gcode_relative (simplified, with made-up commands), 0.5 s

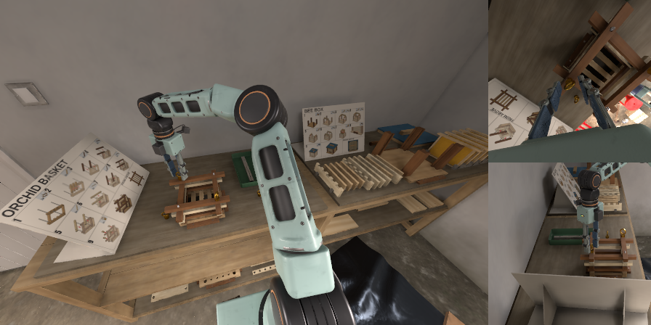R 537 273 166, 0 0 -100, -60 -80 0, 42. Base. Camera 3 116 630, 75 -17 -64, -22 -98 0

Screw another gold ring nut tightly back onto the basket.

G91 G1 X-0.1 Y0.5 Z0.3 A0.0 B0.0 C62.5 S42.0
